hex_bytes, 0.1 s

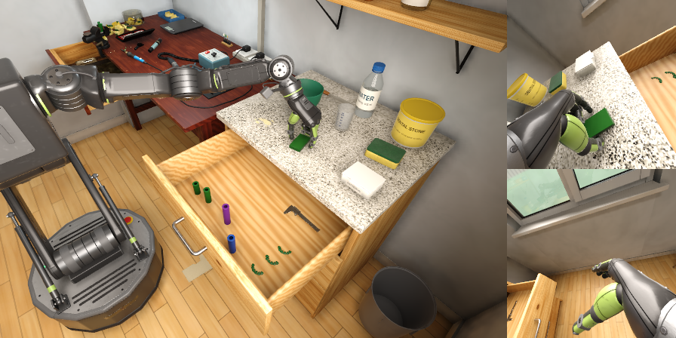R -411 395 77, 62 64 46, 39 26 -88, 96, tips 15 -12 123, 21 106 124, 4 106 125, -13 107 122, -28 104 102. L 149 561 653, -3 100 -4, -80 0 60, 34, tips 14 -12 124, 15 -81 126, 6 -43 70, -10 -41 61, -22 -40 55. Camera 766, 0 73 69, 100 0 0

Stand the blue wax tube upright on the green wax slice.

800800800800800800000800800800800800800800800800800800800800800800800800800800800800A618008008008008008008007F78158008008007FE80280D
